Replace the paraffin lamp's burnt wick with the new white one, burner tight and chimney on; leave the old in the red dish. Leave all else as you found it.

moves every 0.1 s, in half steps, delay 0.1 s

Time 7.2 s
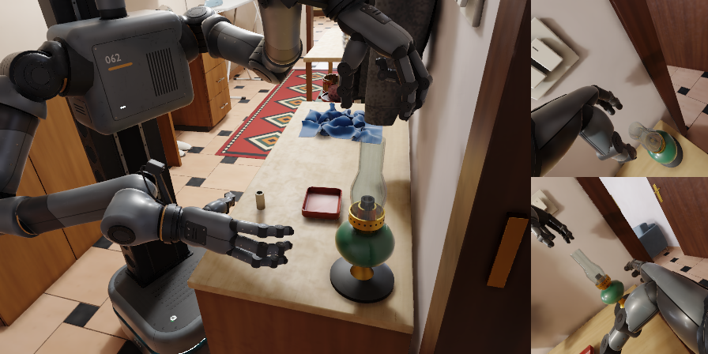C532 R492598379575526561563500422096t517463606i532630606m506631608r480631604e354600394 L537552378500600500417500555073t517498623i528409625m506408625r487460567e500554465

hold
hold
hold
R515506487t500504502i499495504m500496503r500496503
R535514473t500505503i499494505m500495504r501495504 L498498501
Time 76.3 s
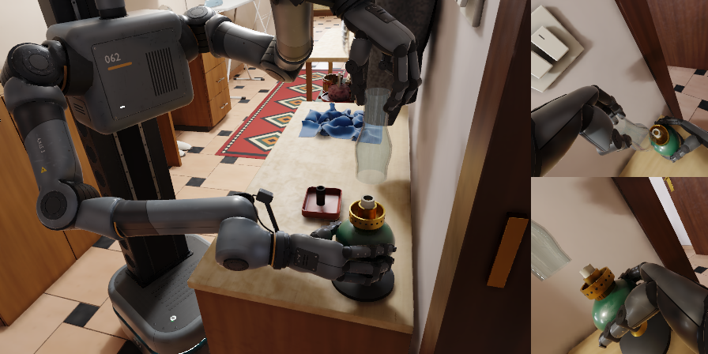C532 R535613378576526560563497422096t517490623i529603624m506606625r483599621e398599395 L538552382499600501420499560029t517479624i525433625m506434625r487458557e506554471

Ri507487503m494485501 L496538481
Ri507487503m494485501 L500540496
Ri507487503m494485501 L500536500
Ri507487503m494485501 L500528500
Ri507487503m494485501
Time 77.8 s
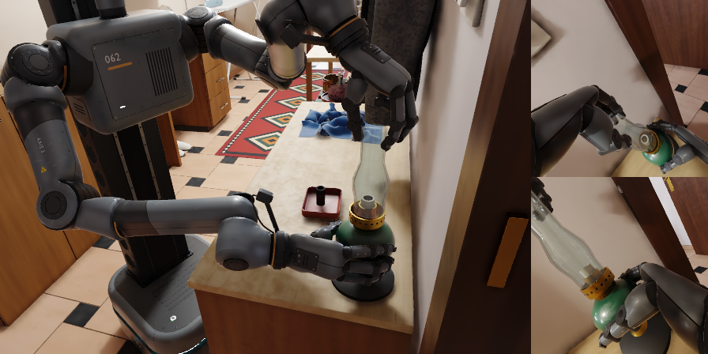C532 R535613378576526560563497422096t517490623i529603624m506606625r483599621e398599394 L537564377500600500418500558029t517479624i525433625m506434625r487458557e503559470

R500500500500500500500i507487503m494485501 L501498502
Ri507487504m494485501
Ri507487503m494485501
Ri507486503m494485501 L500500500
Ri507486503m494485501
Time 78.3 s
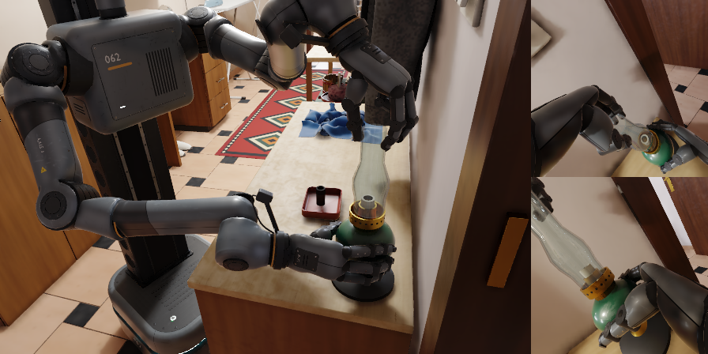C532 R535613378576526560563497422096t517491623i529603624m506606625r483599621e398599394 L537564377500600500418500558029t517480624i525433625m506434625r487458557e503559470

Ri507487503m494485501
Ri507487503m494485501
Ri507487503m494485501 L497498499
Ri507487503m494485501 L495498498
Ri507487503m494485501 L496504497
Ri507487503m494485501 L498508501
Ri507487503m494485501 L500510500
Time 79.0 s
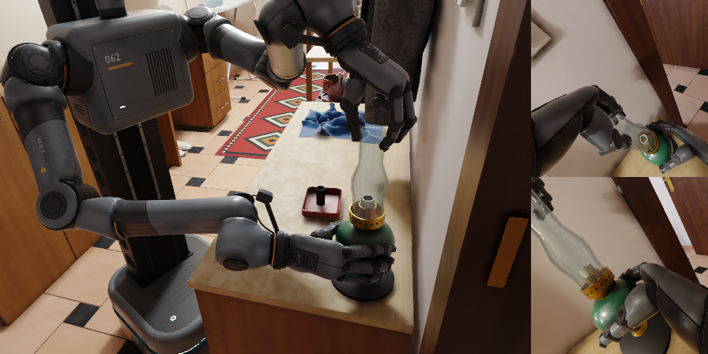C532 R535613378576526560563497422096t517491623i529603624m506606625r483599621e398599394 L537565376500600500418500558029t517480624i525433625m506434625r487458557e503560469

Ri507487503m494485501 L500508500
Ri507487503m494485501 L500510500
Ri507487503m494485501 L500510500
Ri507487503m494485501 L500510500
Ri507487503m494485501 L498508501
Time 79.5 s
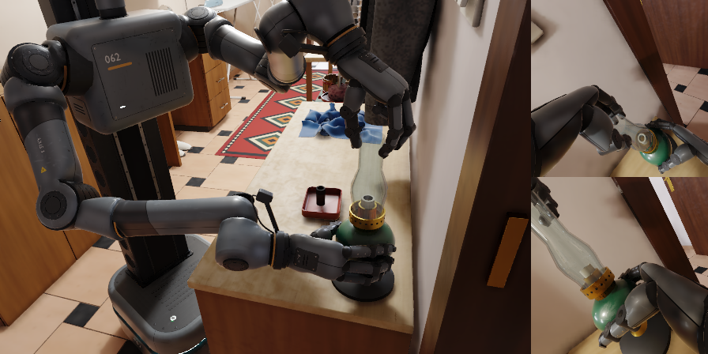C532 R535613378576526560563497422096t517490623i529603624m506606625r483599621e398599394 L537567376500600500418500558029t517480624i525433625m506434625r487458557e503561470

Ri507487503m494485501 L498508501
Ri507487503m494485501 L501510502
Ri507487503m494485501 L500498500
Ri507487503m494485501 L500498500
Ri507487503m494485501
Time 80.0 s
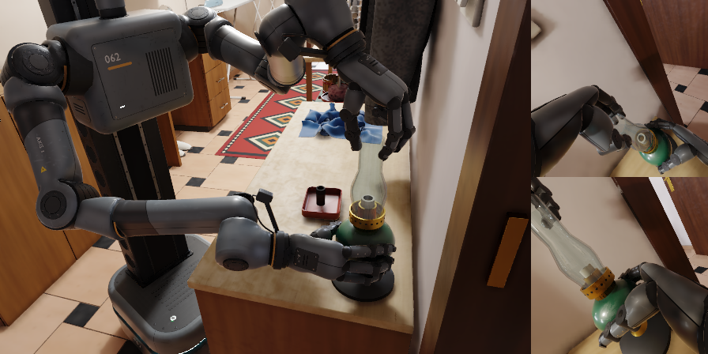C532 R535613378576526560563497422096t517490623i529603624m506606625r483599621e398599394 L537568376500600500418500558029t517480624i525433625m506434625r487458557e503562470

Ri507487503m494485501
Ri507487503m494485501
Rt500521504i507487503m494485501
Rt500515503i504491503m497489501 Lt501486497i500507498m500506498
Rt500504501i502497501m499497500 Lt500496499i500502499m500502499
R499500498t500499500i500501500m500501500r500501500 L500498500t500501500i500499500m500499500
R497500499t500499500m500502499r500502500 Lt500501500i500499500m500499500
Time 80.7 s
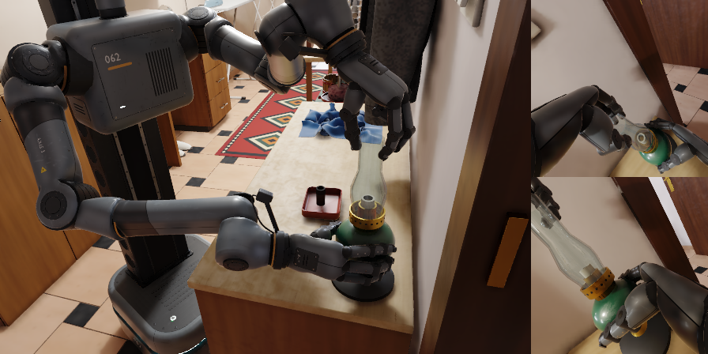C532 R536613377576526560562497422096t517489623i529604624m506606625r483599621e398599395 L537568376500600500418500558031t517481624i525432625m506434625r487458557e503562470

Rt500499500i500502500m500503499r500503500 L498496501t500501500i500498500m500498500
R494498497t500499499i500502499m500503498r500503500 L498490501t500502500i500498500m500498500
R489496492t500494497i501507496m500506496r499508499 L500482500t500505500i501492500m500492500r500501502
R483494486t500489494i501512493m500511493r499513495 L500468500t500510500i501488500m500487500r500501505
R474490478t500484493i502514491m500514491r498515492 L498454501t500513500i501485500m500484500r500502506
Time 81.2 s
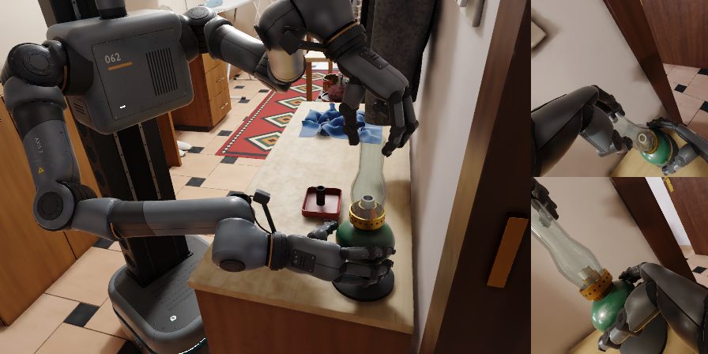C532 R534613376576526560563498422096t517485620i529610621m506612622r482607621e396599394 L537565376500600500418500558042t517485624i526426625m506427625r487459558e503561470

R458484466t500487492i501512491m500511491r498515490 L495436507t500512500i501486500m500486500r500501506
R443478456 L489422518t500506500r500500505
R431476447m500502499 L478420538t500501500r500500503
R427474444t501499498 L469432554r500500502
R442478454m500500501r500501499 L469458554
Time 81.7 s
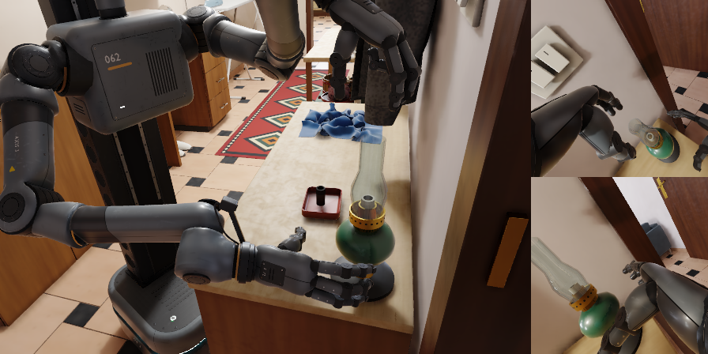C532 R520608365576526560562497422096t516469611i531624611m506625612r480624610e385595386 L533547382500600500418500558070t516497624i528410625m506411625r487460566e504553468

R459484468500500500500 L476480543
R481492486 L488496523
hold
hold
R500500500 L500500500
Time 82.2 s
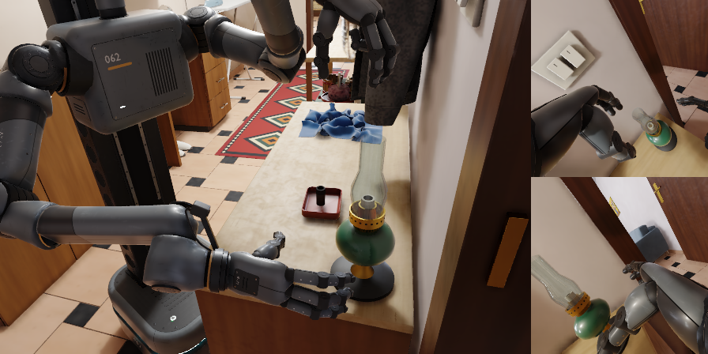C532 R513605360576526560563497422096t517468610i531624611m506625613r480625609e376591381 L529543389500600500418500558070t517496624i528410625m506410625r487460567e506555471

hold
hold
hold
hold
hold
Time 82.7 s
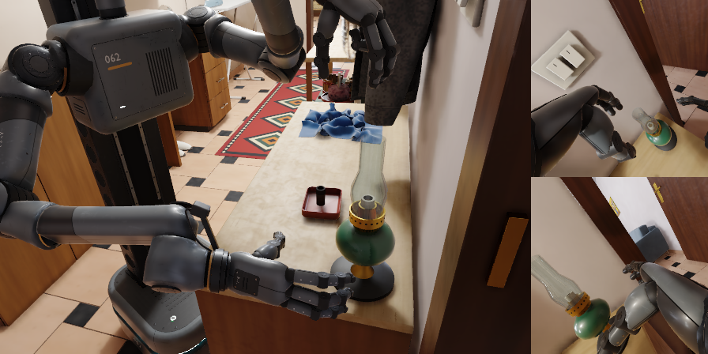C532 R513605360576526560563497422096t517468610i531624611m506625613r480625609e376591381 L529543389500600500418500558070t517496624i528410625m506410625r487460567e505555471

hold
hold
hold
hold
hold
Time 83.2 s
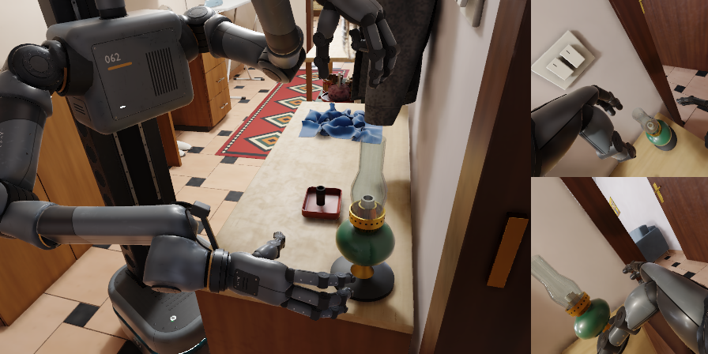C532 R513605360576526560563497422096t517468610i531624611m506625613r480625609e376591381 L529543389500600500418500558070t517496624i528410625m506410625r487460567e505555471

done
